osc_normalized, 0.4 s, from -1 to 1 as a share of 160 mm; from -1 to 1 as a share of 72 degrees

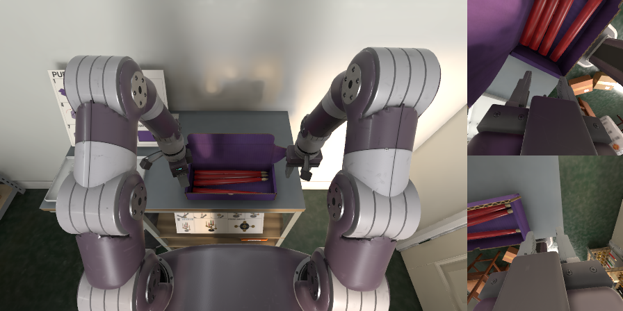R 402 -204 117, 0 1 -100, 0 -100 -1, 40. L 401 172 90, -8 -2 -100, -94 -34 8, 50. Base. Head 0 55. Camera 15 0 771, 57 0 -82, 0 -100 0

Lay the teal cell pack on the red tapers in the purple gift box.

[0.001, 0.003, 0.000, 0.000, 0.000, 0.000, 0.13, -0.031, 0.711, -0.053, 0.022, -0.023, 0.388, -0.52, 0.000, 0.000, 0.000, 0.000, 0.000]
